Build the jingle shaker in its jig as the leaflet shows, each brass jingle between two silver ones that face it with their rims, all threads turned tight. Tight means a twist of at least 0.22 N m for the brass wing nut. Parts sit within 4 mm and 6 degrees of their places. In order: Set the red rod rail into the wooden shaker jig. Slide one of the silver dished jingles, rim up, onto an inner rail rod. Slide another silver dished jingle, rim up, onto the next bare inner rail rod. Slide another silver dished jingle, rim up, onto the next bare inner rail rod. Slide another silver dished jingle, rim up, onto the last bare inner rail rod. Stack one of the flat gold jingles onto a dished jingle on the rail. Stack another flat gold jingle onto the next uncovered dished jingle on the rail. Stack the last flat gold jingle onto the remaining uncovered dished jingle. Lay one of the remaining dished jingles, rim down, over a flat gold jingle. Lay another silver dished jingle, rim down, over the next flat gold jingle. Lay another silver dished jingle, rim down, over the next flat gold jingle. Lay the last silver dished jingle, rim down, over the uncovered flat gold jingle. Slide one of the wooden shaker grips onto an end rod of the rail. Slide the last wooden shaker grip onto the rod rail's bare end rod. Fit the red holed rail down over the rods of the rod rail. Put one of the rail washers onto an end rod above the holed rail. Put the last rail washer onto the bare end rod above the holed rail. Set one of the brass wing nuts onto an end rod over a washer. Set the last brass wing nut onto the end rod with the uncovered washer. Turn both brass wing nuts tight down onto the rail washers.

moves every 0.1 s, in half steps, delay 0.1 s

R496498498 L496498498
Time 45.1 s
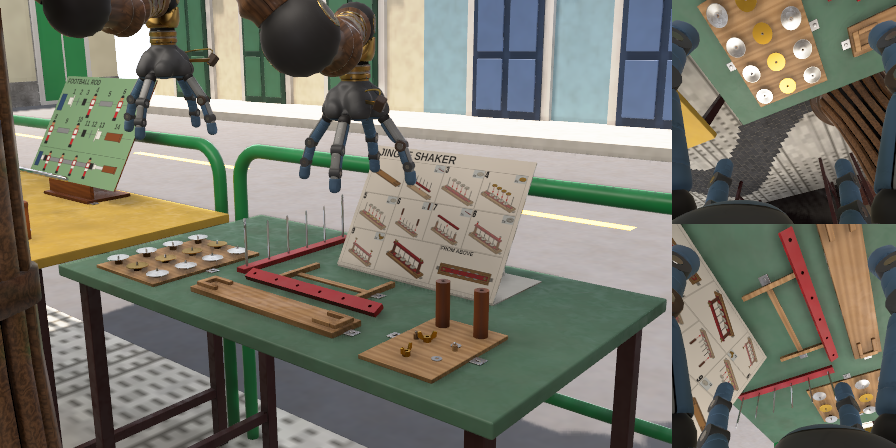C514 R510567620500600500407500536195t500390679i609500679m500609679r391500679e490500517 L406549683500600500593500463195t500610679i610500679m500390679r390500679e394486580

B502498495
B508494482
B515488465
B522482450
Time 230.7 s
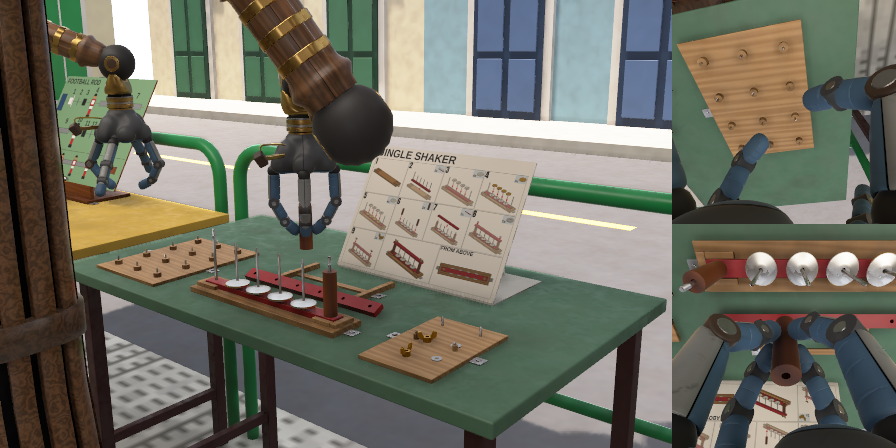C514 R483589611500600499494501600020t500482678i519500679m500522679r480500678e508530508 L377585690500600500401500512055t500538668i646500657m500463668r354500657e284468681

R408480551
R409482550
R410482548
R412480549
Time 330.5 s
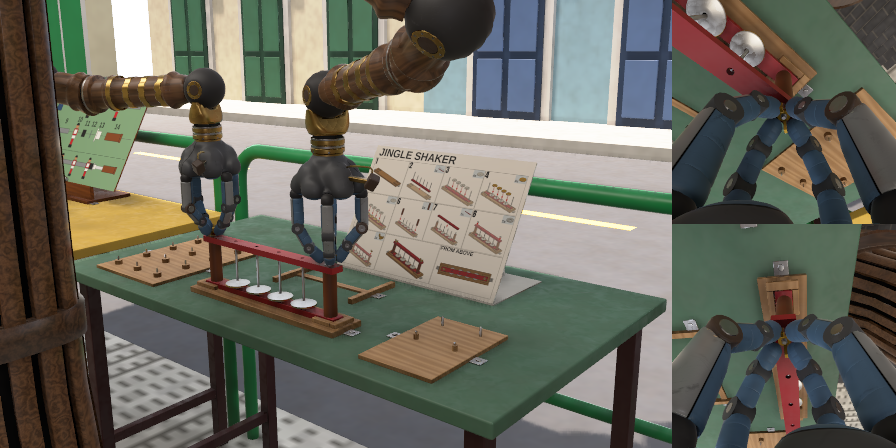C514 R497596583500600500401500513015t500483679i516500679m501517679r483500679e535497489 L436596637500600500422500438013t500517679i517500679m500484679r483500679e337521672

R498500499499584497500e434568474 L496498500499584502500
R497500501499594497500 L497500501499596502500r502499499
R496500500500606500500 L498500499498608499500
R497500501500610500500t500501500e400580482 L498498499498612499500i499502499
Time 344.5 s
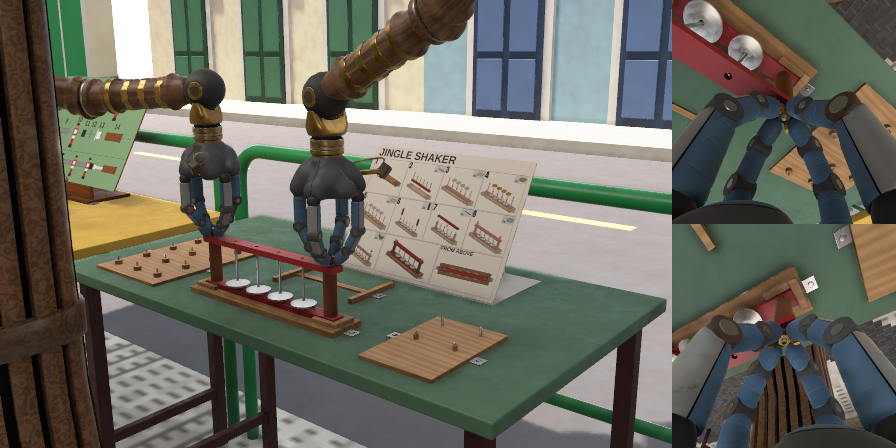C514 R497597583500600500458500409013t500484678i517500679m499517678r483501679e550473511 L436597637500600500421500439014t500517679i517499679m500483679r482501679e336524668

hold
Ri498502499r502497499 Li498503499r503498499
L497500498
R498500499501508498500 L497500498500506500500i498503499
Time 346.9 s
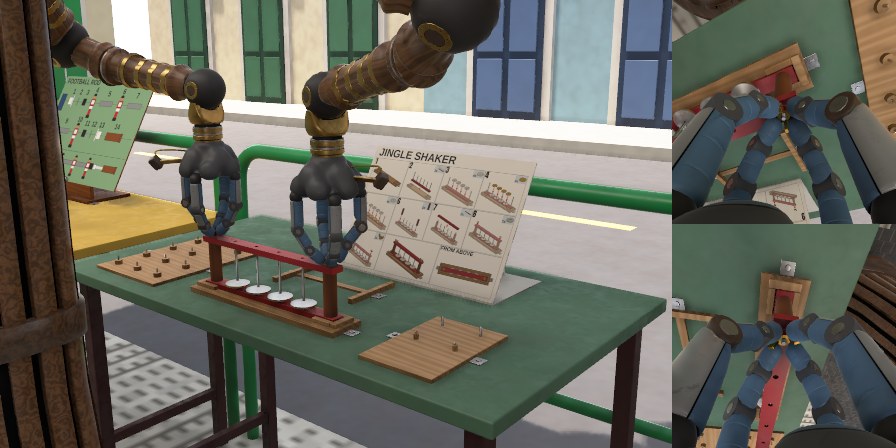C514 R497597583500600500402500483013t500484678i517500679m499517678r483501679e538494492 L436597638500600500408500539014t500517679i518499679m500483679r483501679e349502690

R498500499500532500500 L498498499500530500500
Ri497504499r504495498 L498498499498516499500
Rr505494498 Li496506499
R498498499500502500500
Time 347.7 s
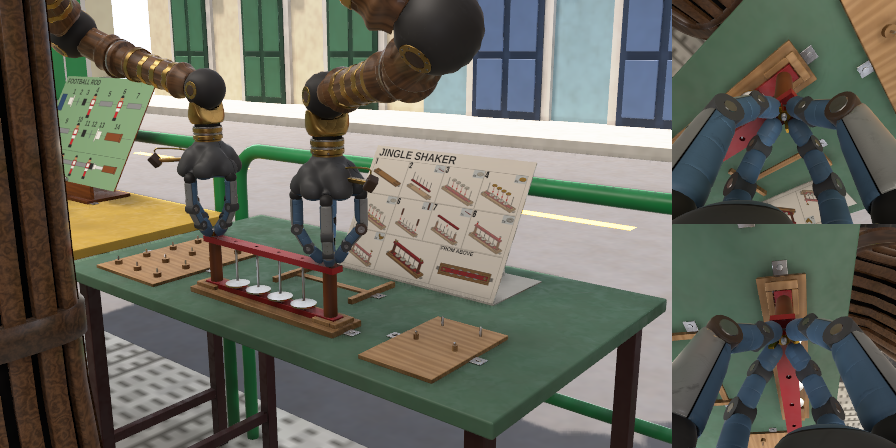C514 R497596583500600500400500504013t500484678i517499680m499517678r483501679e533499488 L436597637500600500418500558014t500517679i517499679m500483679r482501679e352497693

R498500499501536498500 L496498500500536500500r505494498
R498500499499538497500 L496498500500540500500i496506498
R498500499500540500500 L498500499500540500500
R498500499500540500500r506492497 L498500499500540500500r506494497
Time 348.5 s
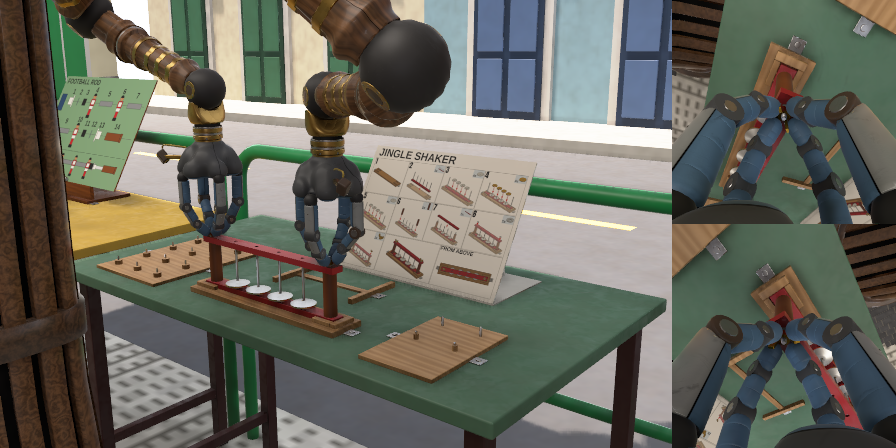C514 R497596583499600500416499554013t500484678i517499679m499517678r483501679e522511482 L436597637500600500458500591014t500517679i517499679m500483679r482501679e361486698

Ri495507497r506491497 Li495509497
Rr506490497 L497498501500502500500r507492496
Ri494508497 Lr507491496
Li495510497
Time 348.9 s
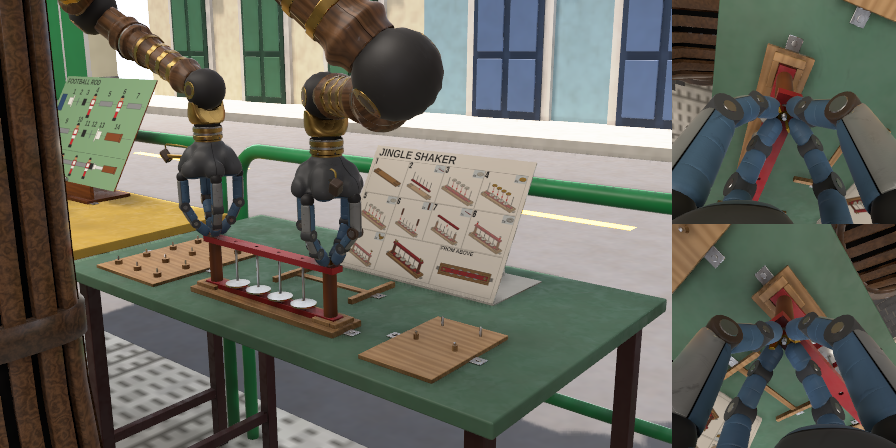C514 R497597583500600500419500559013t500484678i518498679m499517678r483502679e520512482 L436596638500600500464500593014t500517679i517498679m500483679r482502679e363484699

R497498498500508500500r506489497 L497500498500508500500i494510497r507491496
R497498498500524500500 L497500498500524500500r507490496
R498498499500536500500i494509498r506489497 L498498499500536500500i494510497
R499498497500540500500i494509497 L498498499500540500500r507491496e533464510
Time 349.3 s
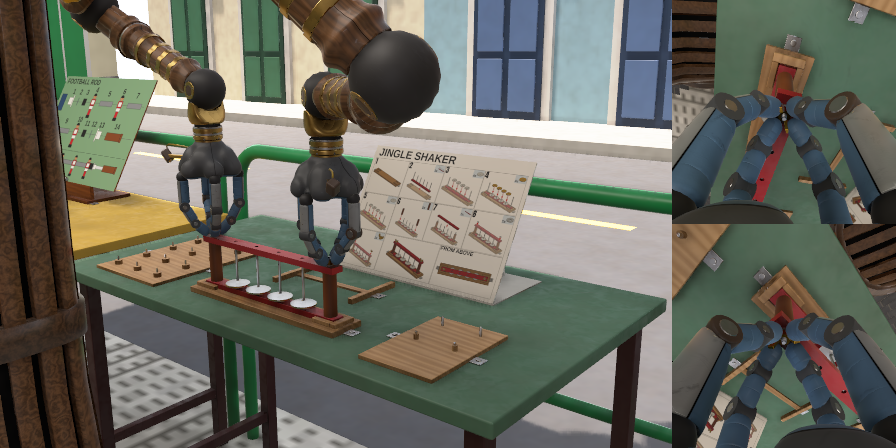C514 R497597583500600500424500565013t500484678i518499679m499517678r483501679e519514481 L436597637500600500472500596014t500517679i517500679m500483679r483501679e364483700

R499500497500540500500i493509497 L498498499500540500500
R498500499500540500500e461532496 L498498499500540500500
R498500499500532500500i493510496r507488496 L498498499500532500500i494511496
L497498498500516500500r508489496
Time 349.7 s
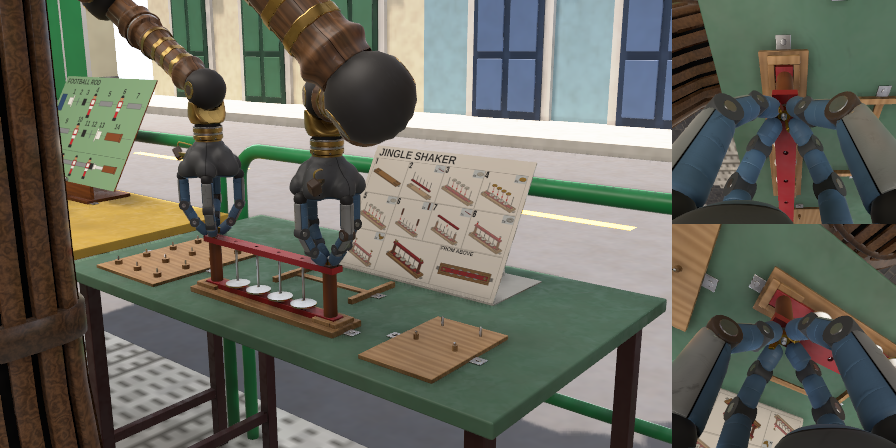C514 R497596583500600500446500584013t500484678i518498679m499517678r483501679e511520479 L436597638500600500500500600014t500517679i517499679m500483679r482502679e371476701

Ri493511496
Ri493511496r507487495 Li493512496r509487496
Ri492512496r507487496 Lr509487495
R498500499500508500500r507486496 L497500501500508500500r509486495
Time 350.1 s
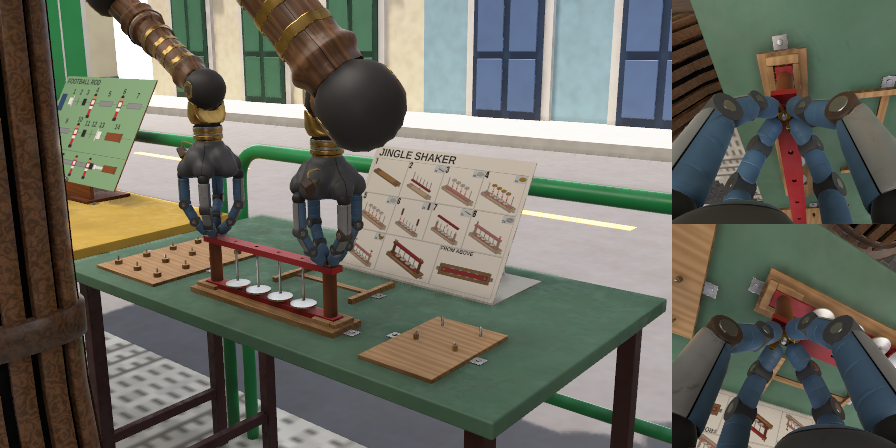C514 R497597583500600500451500587013t500484678i518498679m499517678r483502679e509521479 L436597637500600500507500600014t500517679i518498679m500483679r482503679e372475702

R498498499501516498500 L498500499500516500500i493513496
R498498499501522498500i492513496 L497498498500522500500r509486495
R498500499500526500500r508485495 L497498498500526500500
R498500499500526500500i492513495 L497500498500526500500i492513496
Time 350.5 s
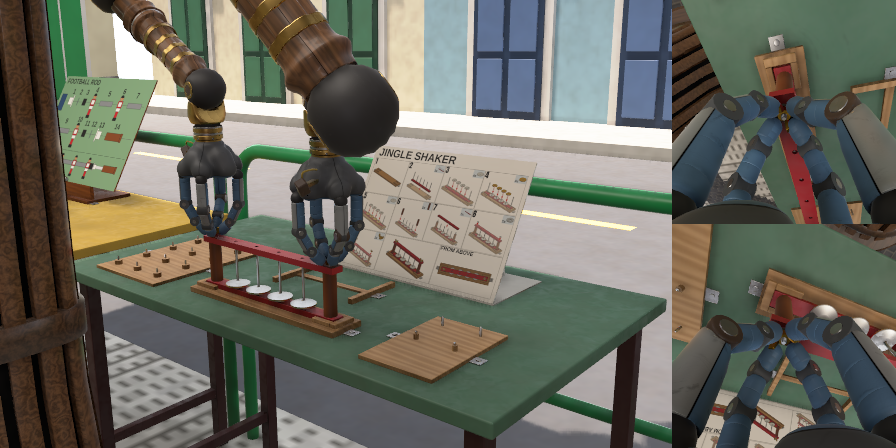C514 R497596583500600501461499592013t500484678i517499679m499517678r483501679e507522478 L436597638500600500518500598014t500517679i518499679m500483679r483501679e374473702

R499500497498526499500i492513495 L497498498500524500500i492513495r509486494
R498500499498520499500 L498498499500520500500
R498498499500512500500i492512495 L498500499500512500500r510486494
Li492513495
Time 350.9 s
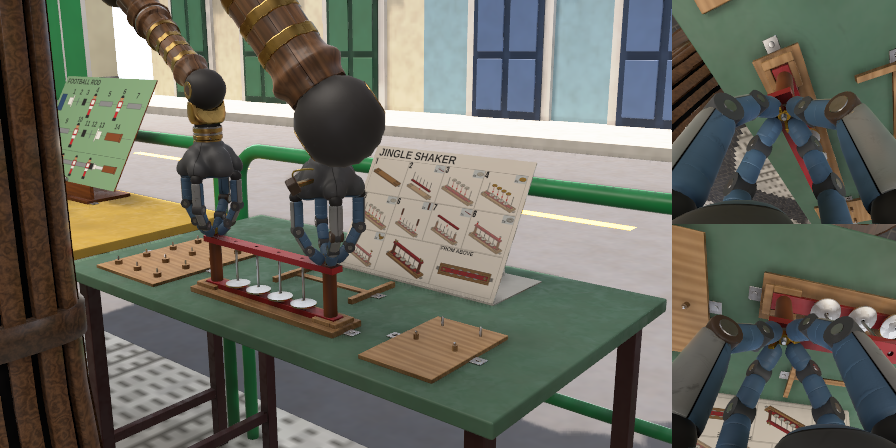C514 R497597583500600500475500597013t500484678i517500679m499517678r483500679e503525479 L436597638500600500532500595014t500517679i517499679m500483679r483501679e377470702

Ri491513495
hold
R498498499500508500500e500502504 L498498499500506500500i492514495
R498498499500524500500r508486495e507498504 L498498499500516500500
R498500499501536498500 L498498499500524500500i491514495r510485494
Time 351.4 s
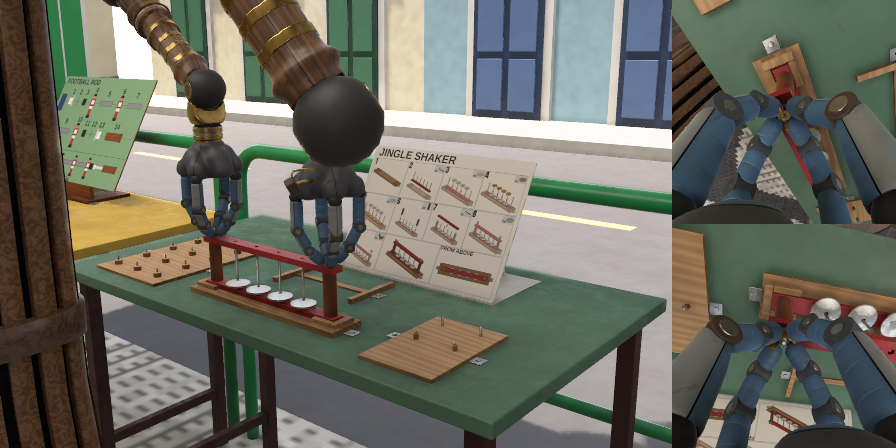C514 R497597583500600500477500597013t500484678i518499679m499517678r483501679e503526478 L436597638500600500533500594014t500517679i517499679m500483679r483501679e377469702

R498500499501542498500r509484495e498504503 L497498498500526500500
R498498499500542500500i490515494e504498505 L497498498500526500500
R498498499500540500500e495504504 L498498499500526500500i491515495
R498500499500534500500i490516494e494506503 L498500499500522500500r511483494
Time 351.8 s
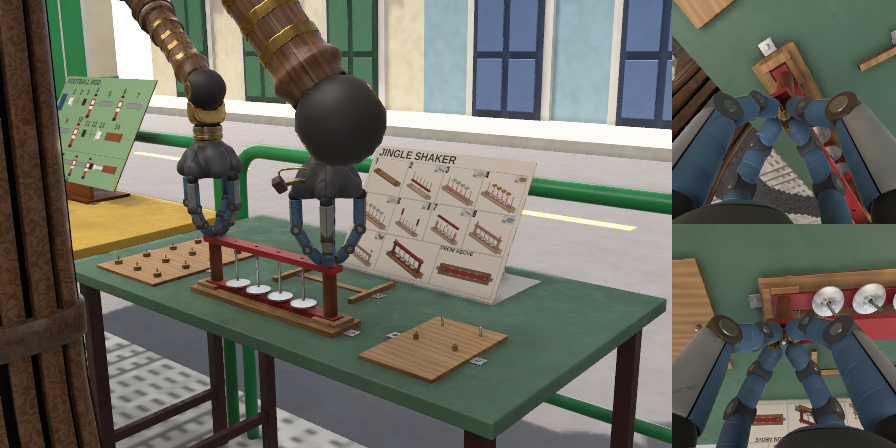C514 R497596583500600500505500600013t500484678i518498679m499517678r482502679e503525478 L436597637500600500548500588014t500517679i518499679m500483679r482502679e381466702

Rr510482494 Lr511482493
Ri490519493r510480494 Li490517494
R498500499500504500500i489520493 Li490518494r511481493
Rr510479493
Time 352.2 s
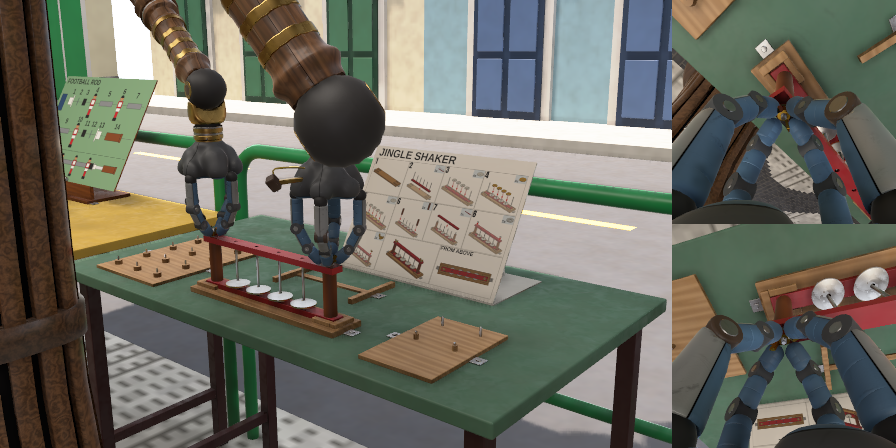C514 R497596583500600500518500598013t500484678i518496679m499517678r482504679e503525478 L436597637500600500555500583014t500517679i518498679m500483679r483502679e383464702

Rt500494501i495521494m501506501r504478494 Lt500504500i494518494m500495500r506480493
Rt500488500i502522493m501511500r497478494 Lt500510500i501519494m500490500r499480493
Rt500484500i510522493m500516500r489477494 Lt500515499i509519494m500485500r492480493
Rt500483500i518523495m500518500r481477496 L498496499t500517500i518520496m500482500r484479495
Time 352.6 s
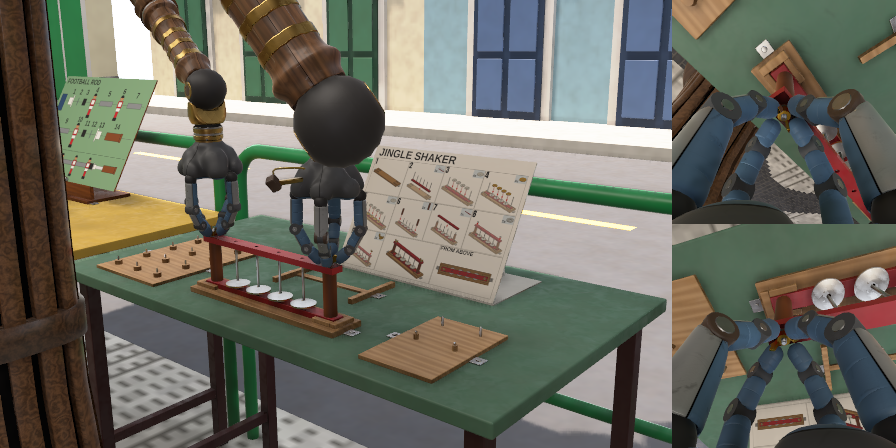C514 R497597583500600500518500598024t500478679i519497677m500521679r481503677e503526478 L436597638500600500555500583022t500521679i518498678m500480679r481502677e383465702

Rt500487500i518515495m500515500r481484496 L499494502501504498500t500514500i520518496m500484500r482485496
Ri514493505r486509504 Li516497502r485507504
R498498499t500497500i507486506r494517505 Li508489505r491513506
Ri502485506r499516505 L497500501i502489505r497512505
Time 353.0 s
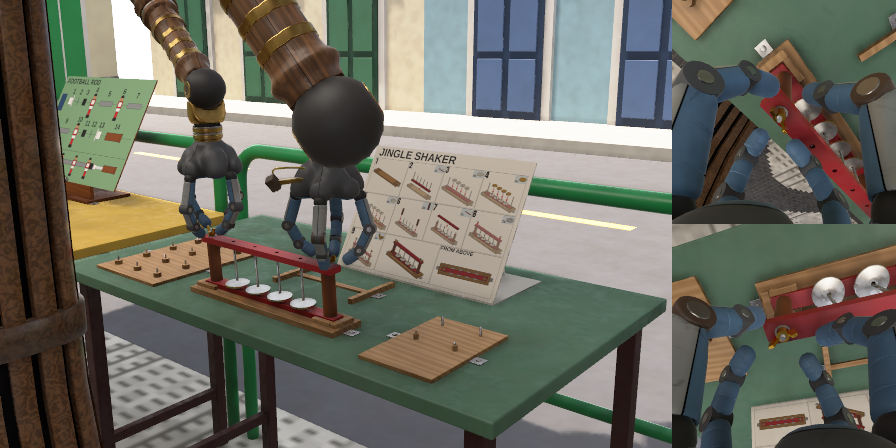C514 R497597583500600500520500598060t500460679i539519673m500539678r460483674e502526478 L436596637500600500557500582059t500540679i539516674m500461679r462484673e383464702

Ri500489502r501509502 Li499489503r499510503
Li499493501
hold
hold
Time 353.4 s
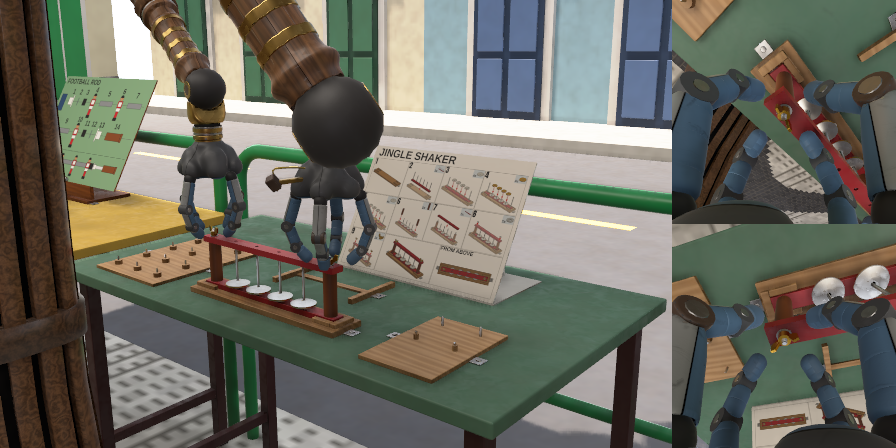C514 R497597583500600500520500598062t500459679i541501679m500541678r459499679e502526478 L436597638500600500557500582062t500541679i541501679m500459679r459499679e383464702

hold
hold
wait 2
R498478499 L498478499
R498454499e515492506 L497456498
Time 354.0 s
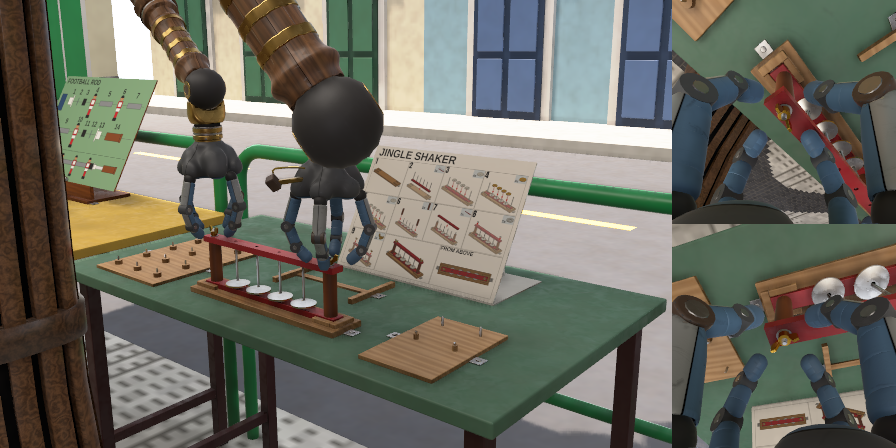C514 R497596583500600500520500598062t500459679i541501679m500541678r459500679e502526478 L436596637500600500557500582062t500541679i541500679m500459679r459500679e383464702

R497432498e545470510 L497434498
R497422498e550468513 L498420499
R497426501e533480514 L498424499
R497440501e529482514 L498440499
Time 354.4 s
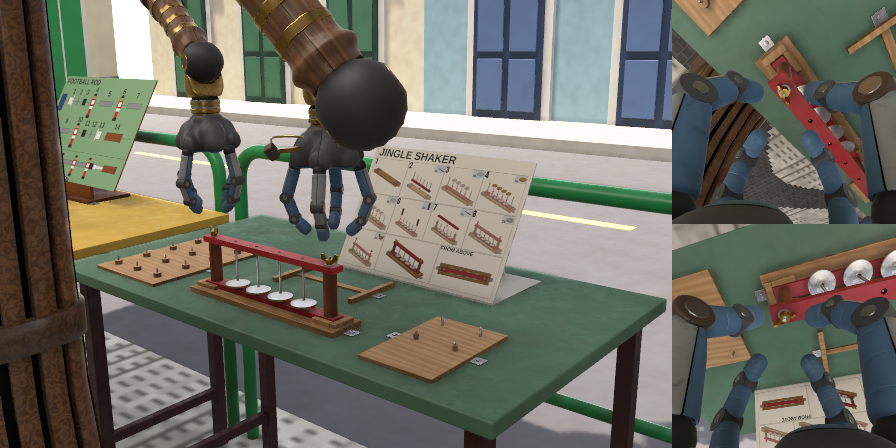C514 R497581582500600500520500598062t500459679i541501679m500541678r459500679e510521479 L436581637501600500557500582062t500541679i541500679m500459679r459500679e382454704

R498466499e524486511 L497468498
L498490499
hold
hold
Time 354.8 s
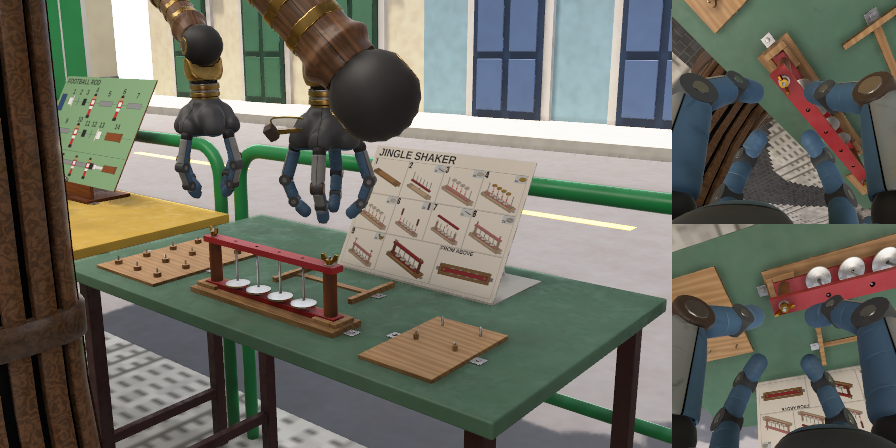C514 R497575583500600500520500598062t500459679i541501679m500541678r459500679e514518480 L436575637500600500557500582062t500541679i541500679m500459679r459500679e381448705

hold
R497498498
hold
hold
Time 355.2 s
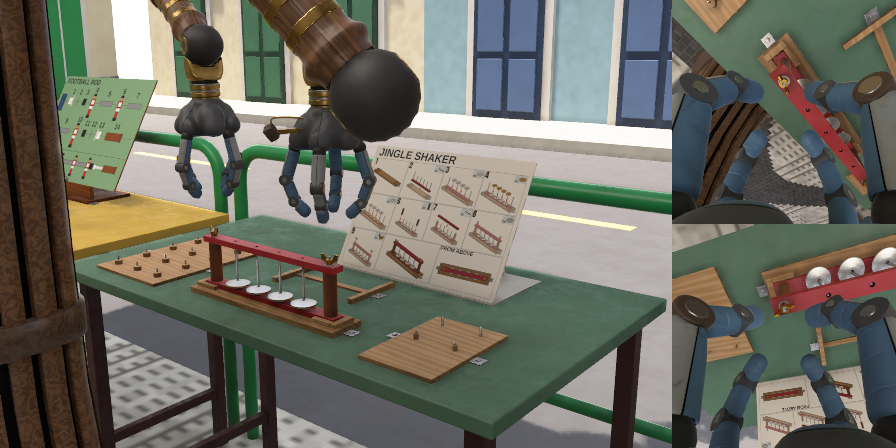C514 R497575582500600500520500598062t500459679i541501679m500541678r459500679e514518480 L436575637500600500557500582062t500541679i541500679m500459679r459500679e381448705

hold
hold
hold
hold
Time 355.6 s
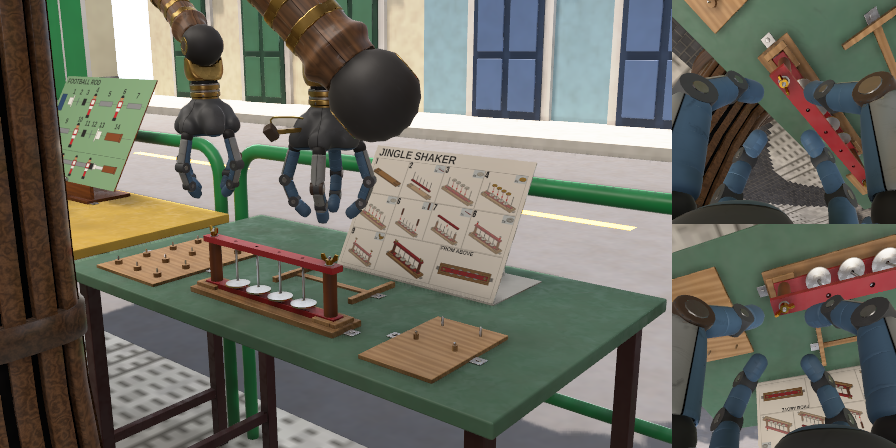C514 R497575582500600500520500598062t500459679i541501679m500541678r459500679e514518480 L436575637500600500557500582062t500541679i541500679m500459679r459500679e381448705

done
